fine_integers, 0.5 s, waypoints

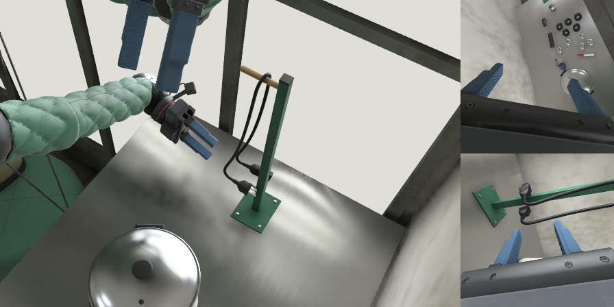R 741 284 1024, 98 4 -20, 20 3 98, 55. L 883 5 1619, 28 -64 -71, -80 26 -54, 110. Camera 1161 -226 2006, -32 45 -83, 76 65 7
74070,28423,102408,13125,14083,11177,5499,88348,538,161861,14553,-24081,11400,11000

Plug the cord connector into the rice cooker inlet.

74904,32850,100394,12278,13487,9893,5498,88383,418,161791,14551,-24060,11409,11000
